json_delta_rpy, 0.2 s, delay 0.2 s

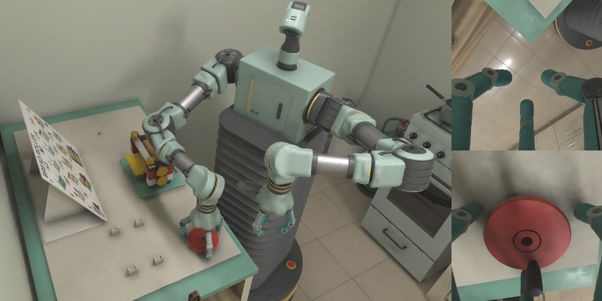R 464 64 849, 1 0 -100, -42 91 0, 116, tips 0 -66 146, 57 33 146, -57 33 146. L 429 256 1041, 0 0 -100, -62 -78 0, 40, tips 0 28 146, 24 -14 146, -25 -14 146. Base. Camera 1075 539 1847, -64 -45 -63, -63 77 9

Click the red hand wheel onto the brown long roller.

{"right": {"grip": 0.73, "thumb": {"thumb_x": 0.0, "thumb_y": 3.6, "thumb_z": 0.0}, "index": {"index_x": -2.5, "index_y": -1.4, "index_z": 0.0}, "middle": {"middle_x": 2.6, "middle_y": -1.6, "middle_z": 0.0}}}
